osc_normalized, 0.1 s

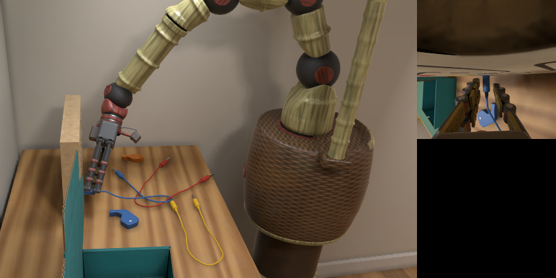R 629 284 77, 5 71 -70, 25 -69 -68, 28. Camera 302 1241 734, 2 -90 -44, -99 -8 10

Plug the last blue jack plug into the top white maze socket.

[-0.011, -0.043, 0.040, 0.000, 0.000, 0.000, 0.58]
